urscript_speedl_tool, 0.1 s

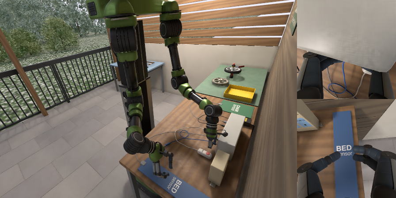R 39 647 410, 46 81 -37, -63 0 -77, 26, tips 0 -22 129, 12 21 131, -12 21 131. L 342 731 635, 22 97 9, -53 20 -82, 4, tips 0 9 125, 12 -12 130, -12 -12 131. Base. Camera 1574, -5 50 87, 100 9 0

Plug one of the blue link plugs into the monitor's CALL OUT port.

speedl(in_tool([0.000, 0.000, 0.000, 0.00, 0.00, 0.00]), a=5) # right
rq_move(202) # right
set_thumb([0.000, 0.000, 0.000]) # right
set_index([0.000, 0.000, 0.000]) # right
set_middle([0.000, 0.000, 0.000]) # right
speedl(in_tool([0.033, 0.003, 0.002, 0.00, 0.00, 0.00]), a=5) # left
rq_move(255) # left
set_thumb([0.000, 0.000, 0.000]) # left
set_index([0.000, 0.000, 0.000]) # left
set_middle([0.000, 0.000, 0.000]) # left
set_base([0.000, 0.000, 0.00])
